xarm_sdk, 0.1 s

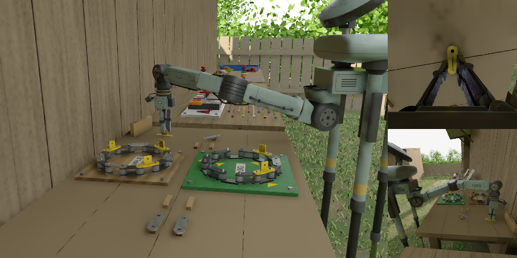R 840 -176 35, 0 0 -100, -33 -94 0, 18. Base. Camera 705 1310 412, 0 -97 -25, -100 0 0
arm.set_servo_cartesian([840.4, -175.6, 35.3, 179.9, 0.0, -19.6])
arm.set_gripper_position(129)
base.move(0.0, 0.0, 0.0)

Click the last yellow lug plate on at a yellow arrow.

arm.set_servo_cartesian([839.8, -175.5, 26.6, 179.9, 0.0, -19.5])
base.move(-0.1, 0.1, 0.0)
